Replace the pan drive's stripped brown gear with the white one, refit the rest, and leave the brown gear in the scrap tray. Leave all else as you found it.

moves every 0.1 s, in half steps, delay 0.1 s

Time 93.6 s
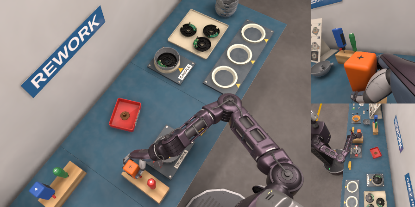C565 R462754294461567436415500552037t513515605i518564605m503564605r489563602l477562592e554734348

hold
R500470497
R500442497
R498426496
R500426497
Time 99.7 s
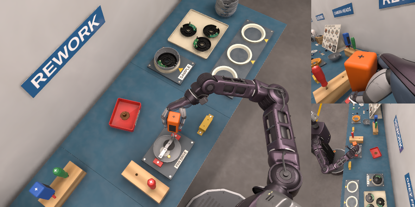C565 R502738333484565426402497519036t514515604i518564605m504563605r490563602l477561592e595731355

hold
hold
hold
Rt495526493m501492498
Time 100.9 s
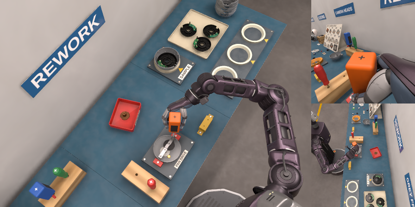C565 R503738333485565426401497517037t509513604i518562605m505563606r490564603l477564592e595731355

Rt503528493i499491498l500499500
hold
hold
R494506501
R494500501t503527494r499496499l499499500
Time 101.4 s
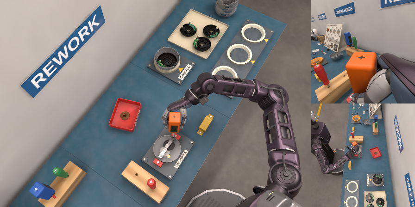C565 R503738333486565425401498517037t510514604i518562605m505563606r490564603l477564592e595731355

R494498501500494500500
R494498501502486501500
R496498502502482501500t505527494l500498500
R498496499502480501500
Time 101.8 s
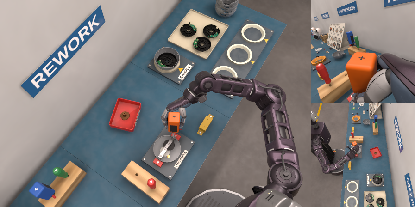C565 R502738333490565425401498511037t511514604i518563605m504564606r489564602l476564592e592731356

R498490499i500487497m500491497l501499500
R500484497
R501474496
R499468492
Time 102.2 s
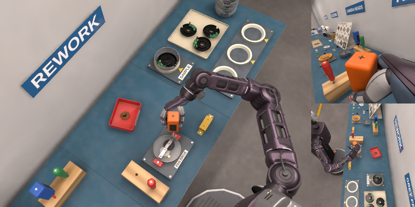C565 R502737333497565424400498502036t513515605i518564605m504564605r489564602l476563592e589731356

R485476473
R469486451502504501500
R460494434503506500500t501526493m500492498e474492501
R455496428504506501500e467488500
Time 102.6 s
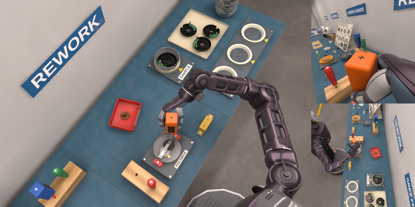C565 R499732329496566425400498503036t513515605i518564605m504564605r489563602l477563592e586729356

R456500426503506502500e463488499
R461502435502506501500
R476510459
R489516481
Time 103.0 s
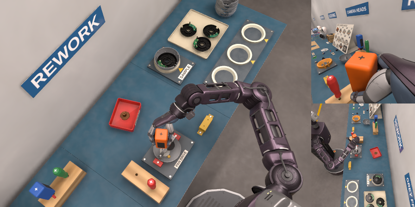C565 R490732314493567426400497507037t513515605i518564605m504564605r489563602l477563592e578727356

R498514493
hold
hold
hold
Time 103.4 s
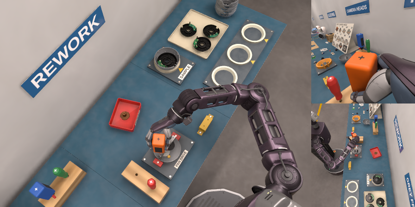C565 R488735312492567426400497508037t513515605i518564605m504564605r489563602l477563592e577728356

R500506497
R500510497
R502512497
R502510497
R501506498
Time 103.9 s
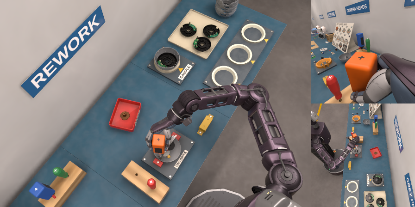C565 R488736312492567426400497508037t513515605i518564605m504564605r489563602l477563592e578729356

R500502497
hold
hold
R500504497t500526493r501496499
R500508497
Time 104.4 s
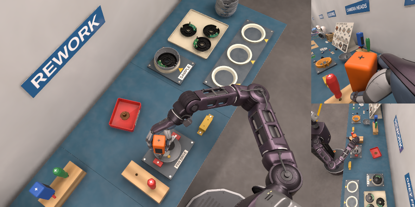C565 R489737312492567426400497508037t513515605i518564605m504564605r489563602l477563592e578730356

R500510497
R498512499
R498512499
R500512500
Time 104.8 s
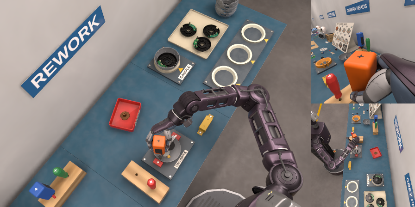C565 R489738312491567426400496508036t514515605i518564605m504564605r490563602l477563592e578730356

hold
hold
R498512499t497526493i499487498r500497500
hold
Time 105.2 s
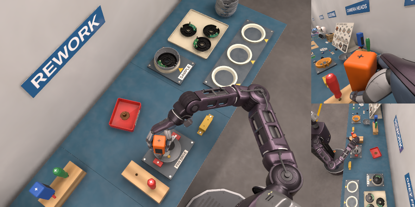C565 R489738312491567426400496508036t514515605i518564605m504564605r490563602l477563592e578730356

hold
R500512497
hold
R498512499
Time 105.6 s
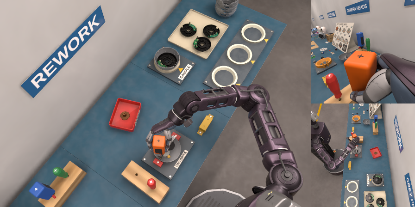C565 R489738312491567426400496508037t514515605i518564605m504564605r490563602l477563592e578731356

hold
hold
hold
R500512497
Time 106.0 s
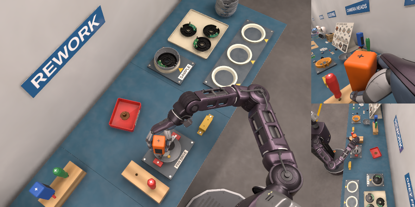C565 R489738312491567426400496508037t514515605i518564605m504564605r490563602l477563592e578731356

hold
hold
R498512499
Rt496526493m500491498
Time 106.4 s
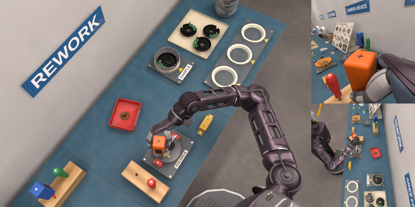C565 R489738312491567426400496508037t514515605i518564605m504564605r490563602l477563592e578731356

hold
hold
hold
hold
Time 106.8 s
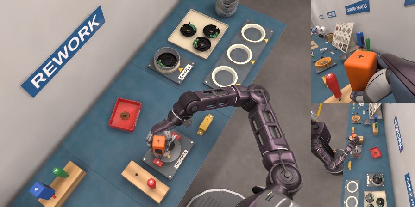C565 R489738312491567426400496508036t514515605i518564605m504564605r490563602l477563592e578731355

hold
hold
hold
hold
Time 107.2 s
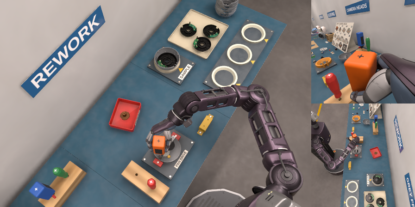C565 R489738312492567426400496508036t513515605i518564605m504564605r490563602l477563592e578731355

hold
hold
hold
hold
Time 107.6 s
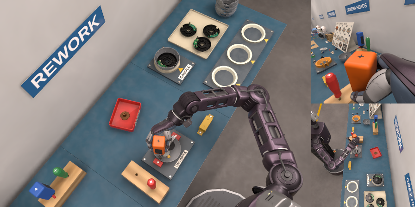C565 R489739312492567426400496508036t513515605i518564605m504564605r490564602l477563592e578731355

R498510499
hold
hold
hold
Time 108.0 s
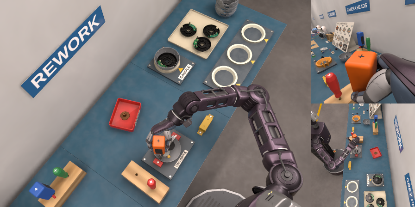C565 R489738312492567426400497508036t512515605i518564605m504564606r490564603l477564592e578731355

hold
hold
Rt500526493l501499500
hold
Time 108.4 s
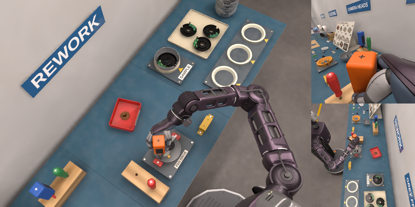C565 R489738312494567426400497506037t510514604i518563605m504564606r490565603l477565592e577731355

hold
Rt502526494i499489498
R497512500
hold
Rt503526494l500499500
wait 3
R498506499
R498500499t504527494
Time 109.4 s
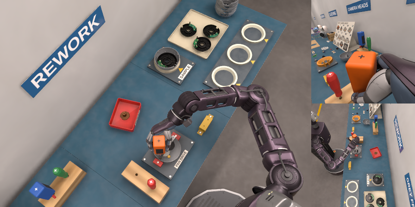C565 R489738312493567426400497506037t511514604i519563605m505564606r490565603l477565592e577731355

R497498500502496501500
R497498500502488501500
R498498499502484501500
R498496499500484500500
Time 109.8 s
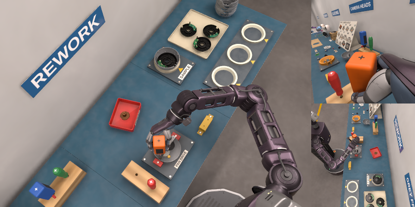C565 R489738312497568426400497501037t511515605i518564605m504564606r490564603l477565592e576731355

R498490499
R500484497t503526493i499487497r500495499
R501474496502500501500
R499468494502502501500
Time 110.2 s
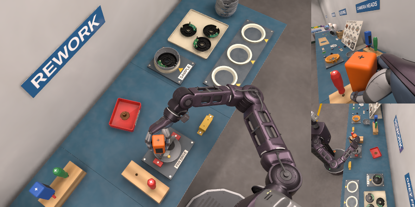C565 R489737312503567426400497494037t513515605i518564605m504564606r490564602l477564592e573731355

R493474490500514500500
R487486485500526500500
R485494481500532500500
R483496479500534500500e515474504
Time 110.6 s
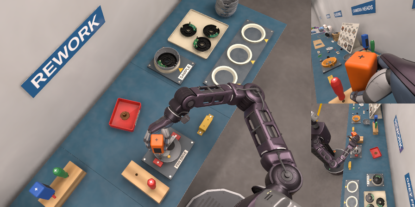C565 R487732311496568426400497503036t514515605i517564605m504564606r489563602l477564592e574728355

R481498478500536500500
R481498478500536500500
R483498477500536500500
R483496477500536500500
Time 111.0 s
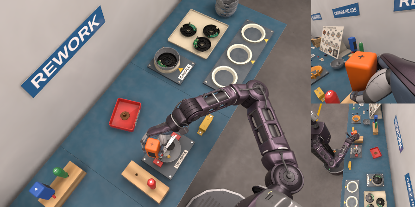C565 R483732307477568430404497528036t514515605i517564605m504564606r489563602l477564592e575723356

R480498477500534500500t500526493
R477498477500530500500
R474500478500526500500
R471502478499522502500
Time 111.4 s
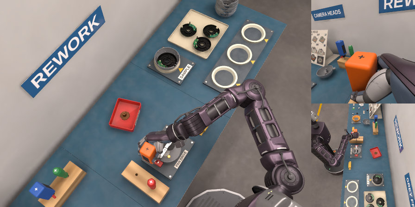C565 R478731303462568437413497550037t513515605i517564605m504564606r489563602l477564592e570720355

R470504477499516502500
R469506479500510500500
R467508477
R464508478e463500486
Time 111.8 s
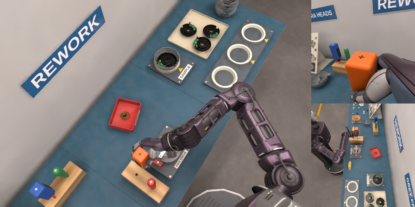C565 R471732299454567442420497560036t513515605i517564605m504564606r489563602l477564592e561721352

R464508478e462498484
R466508479e465500486
R479504484
R492500494
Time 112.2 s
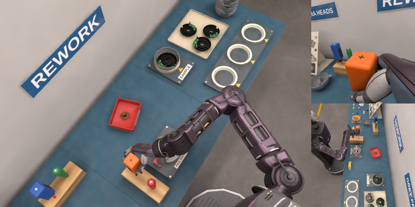C565 R464734295454567442421497561036t513515605i517564605m504564606r489563602l477564592e553721349

hold
hold
R500504497502502501500t499526493
R500508497
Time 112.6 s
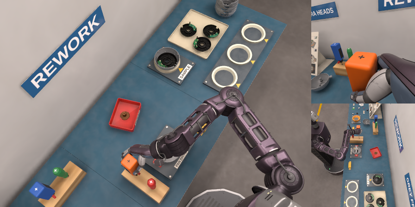C565 R463735294453567442421497561036t513515605i517564605m504564606r489563602l477564592e552721349

R500510497502500501500
R501508498503500502500
R501510498
R501510496
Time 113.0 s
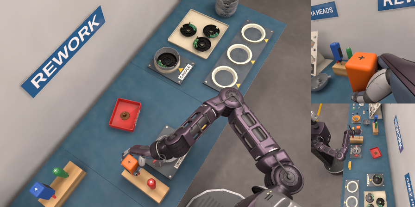C565 R463737294452567443421495561036t512515605i517564605m504564606r489563602l477564592e552723349

R501512496
R500514497
hold
R498512499500500497500
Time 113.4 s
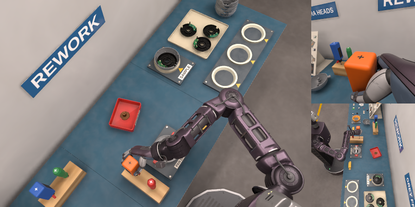C565 R463738294451567444421494561036t513515605i517564605m504564606r490563602l477564592e552724349

hold
hold
hold
hold
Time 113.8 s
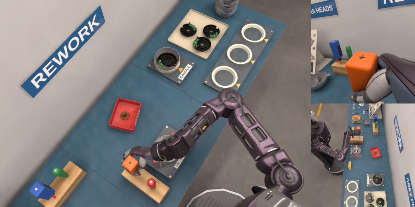C565 R463740294452567443421495561036t512515605i517564605m504564606r489563602l477564592e552725349

hold
hold
hold
R501512496
R500526497
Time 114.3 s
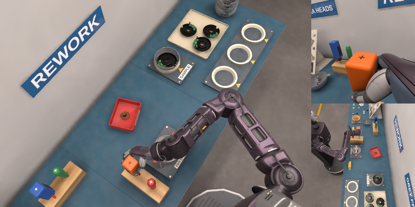C565 R463740294452567443421495561036t512515605i517564605m504564606r489563602l477564592e552725349

R500536497
R498548499
R496548499500500497500t502527492
R497532498
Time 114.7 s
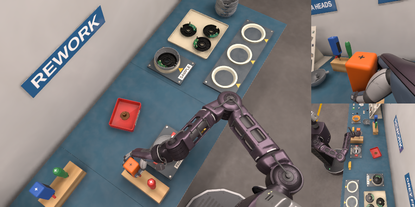C565 R463747294452567443421495561036t513515605i517564605m504564606r489563602l477564592e553730348

R500524497
R501518496
R501512498e503504500
R501508498e502496501
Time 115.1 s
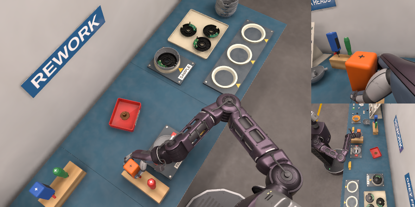C565 R462752294453567443421495561036t514515605i517564605m504564606r489563602l477564592e553734348

R500504497e500500500
Re498502499
R501498496
hold
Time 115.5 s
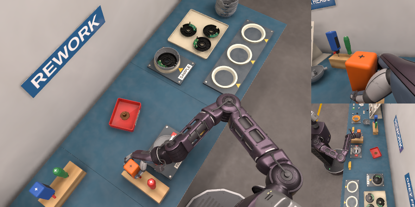C565 R462753294453567443421495561036t514515605i517564605m504564606r489563602l477564592e553734348

Rt501520495i500489498m500493498r500497499
Rt500507499i500496500m500498500r500499500
Rt500499500i500501500m500501500r500501500l500501500
Rt500497500i500503500m500503500r500504500l500504500
Rt500496500i500505500m500505500r500505500l500506500
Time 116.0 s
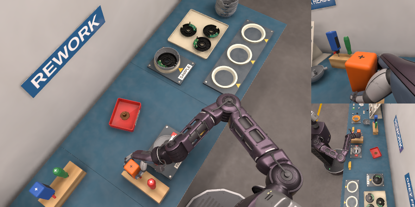C565 R463753294453567443421495561039t514513605i517565605m504564606r489563602l477564592e553734348

Rt500491500i500509500m500508500r500508500l500507500
Rt499494500i500505500m500506500l500505500
Rt499497500i500501500l500503500
R502500501t499494500i500505500m500506500r500507500l500507498
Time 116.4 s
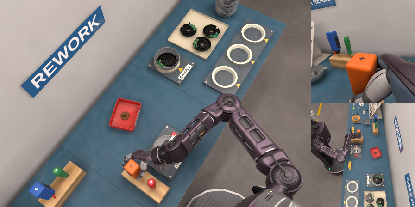C565 R463753294453567443421495561054t513506605i517573605m503572606r489571602l477572592e553734348

R517492521m500506500r500507500
R534484541
R543480553l500502499
R544480554
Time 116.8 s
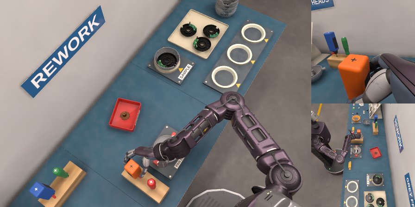C565 R466751299453567443421495561065t512500605i517578605m503578606r489578602l477579590e559733350

R543478553e567472521
R539480548e561470516
R527488531
R510496510l500499500
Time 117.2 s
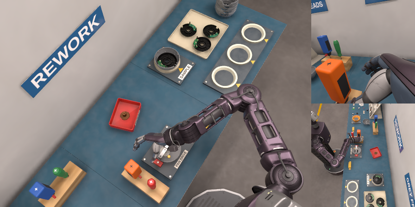C565 R475747310452567443421495561066t512500605i517578605m503578606r489579602l477580590e572728355

hold
Rl500501500
Rl500501500
hold
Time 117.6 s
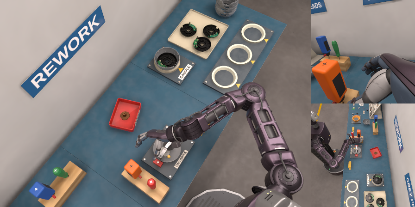C565 R476747312453567443421495561066t512500605i517578605m503578606r489579602l477580590e574727355

hold
R498502499
hold
hold
hold
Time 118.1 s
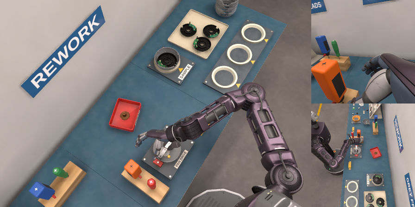C565 R476747312453567443421495561066t512500605i517578605m503578606r489579602l477580590e574727355

hold
hold
hold
hold
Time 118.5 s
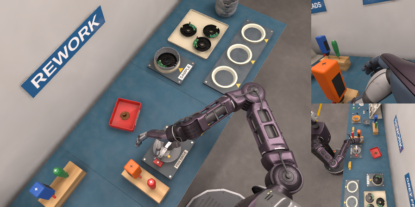C565 R476747312453567443421495561066t512500605i517578605m503578606r489579602l477580590e574727355

hold
hold
hold
hold
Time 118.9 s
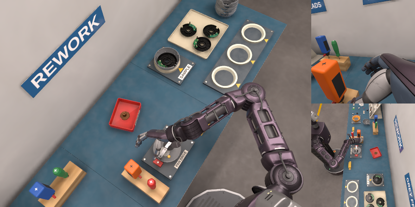C565 R476747312453567443421495561066t512500605i517578605m503578606r489579602l477580590e574727355

done
